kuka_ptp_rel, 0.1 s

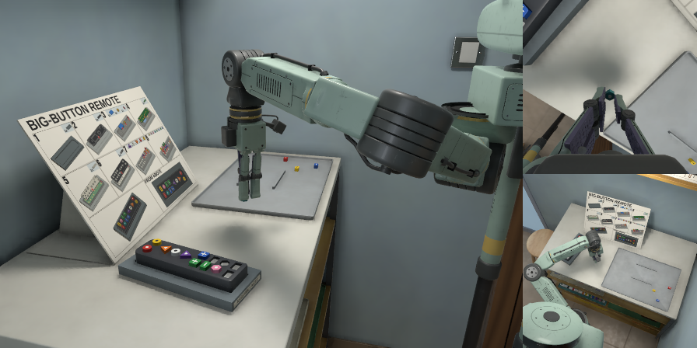R joints -68 108 76 109 -112 -97 -83, 659 70 95, -1 0 -100, 60 -80 0, 14. Torso joints 597. Camera 444 846 419, 22 -92 -34, -97 -23 0

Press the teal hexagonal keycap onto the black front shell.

PTP_REL {A1 -2.31, A2 0.10, A3 0.06, A4 -0.77, A5 -0.10, A6 -0.20, A7 -1.23}
GRIP(8.2)
SET_torso({t1 -1.1})
